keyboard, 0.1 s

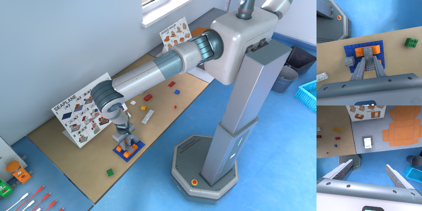R 512 619 1472, 0 100 0, 81 0 59, 128. L -191 1130 695, 0 100 0, -64 0 -77, 31. Base. Camera 1168, 0 74 67, 100 0 0

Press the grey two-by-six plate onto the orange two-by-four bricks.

L> x11
